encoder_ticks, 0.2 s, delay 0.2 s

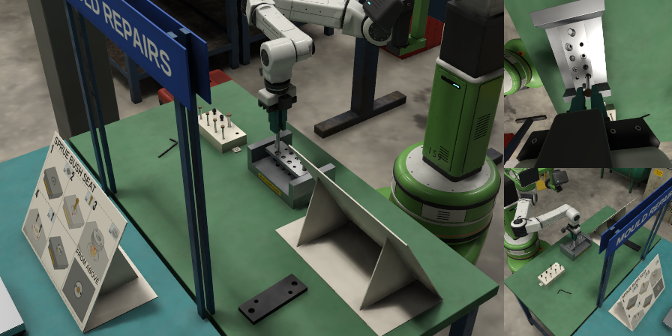R joints 47 97 -85 131 99 -89 -9, 743 71 1030, 0 1 -100, 100 4 0, 15. Torso joints 403. Base. Camera 1597 1390 2103, -40 -68 -61, -85 52 -3
2588,3153,1085,3536,3175,1035,1946,15,403,0,0,2048

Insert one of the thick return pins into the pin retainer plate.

2589,3139,1065,3540,3152,1040,1948,0,402,0,0,2048
